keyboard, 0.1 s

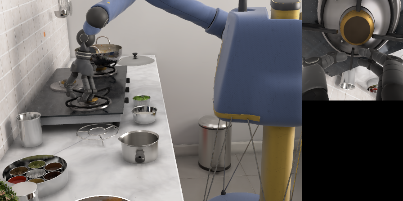R -328 543 1632, -19 97 -16, 78 5 -62, 28, tips 0 -26 159, 15 24 160, -15 25 160. Base. Camera 658, -1 32 95, 100 4 0

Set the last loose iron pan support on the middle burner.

> r14 w1
